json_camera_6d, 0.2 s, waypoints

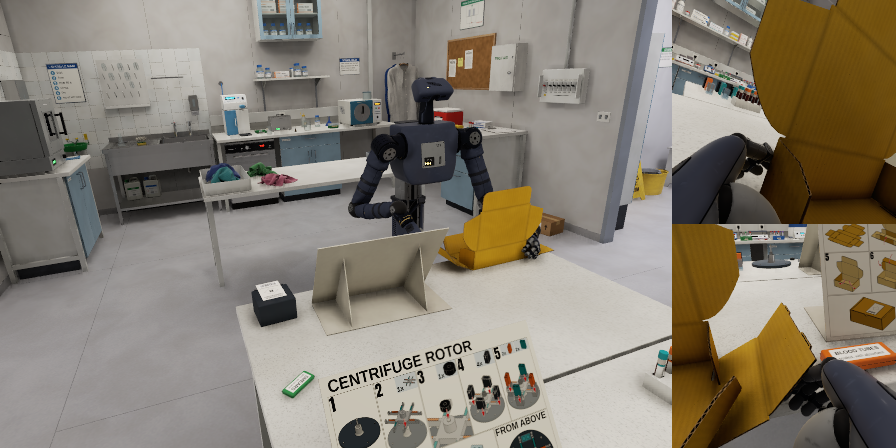R 384 106 1699, 63 77 11, -17 27 -95, 53, tips 15 13 124, 21 83 125, 4 81 125, -12 81 122, -27 84 109. L 726 109 1677, -81 52 -27, -28 7 96, 96, tips 26 10 123, 20 -99 126, 4 -104 126, -12 -105 122, -28 -103 103. Base. Camera 726, -5 -94 -34
{"right": {"position": [0.384, 0.106, 1.699], "rotation": [0.758, -0.578, -0.303, -0.171, 0.272, -0.947], "gripper": 0.053, "thumb": [0.015, 0.013, 0.124], "index": [0.021, 0.083, 0.125], "middle": [0.004, 0.081, 0.125], "ring": [-0.012, 0.081, 0.122], "little": [-0.027, 0.084, 0.109]}, "left": {"position": [0.726, 0.109, 1.677], "rotation": [-0.520, -0.849, -0.093, -0.281, 0.067, 0.957], "gripper": 0.096, "thumb": [0.026, 0.010, 0.123], "index": [0.020, -0.099, 0.126], "middle": [0.004, -0.104, 0.126], "ring": [-0.012, -0.105, 0.122], "little": [-0.028, -0.103, 0.103]}, "base": [0.000, 0.000, 0.000]}

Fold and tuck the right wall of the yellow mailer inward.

{"right": {"position": [0.392, 0.103, 1.705], "rotation": [0.772, -0.567, -0.286, -0.197, 0.214, -0.957], "gripper": 0.063, "thumb": [0.015, 0.007, 0.124], "index": [0.021, 0.090, 0.125], "middle": [0.004, 0.086, 0.125], "ring": [-0.012, 0.086, 0.122], "little": [-0.027, 0.087, 0.110]}, "left": {"position": [0.724, 0.117, 1.681], "rotation": [-0.541, -0.838, -0.068, -0.269, 0.096, 0.958], "gripper": 0.078, "thumb": [0.001, 0.004, 0.122], "index": [0.021, -0.090, 0.128], "middle": [0.004, -0.104, 0.125], "ring": [-0.012, -0.105, 0.122], "little": [-0.028, -0.103, 0.103]}, "base": [0.000, 0.000, 0.000]}
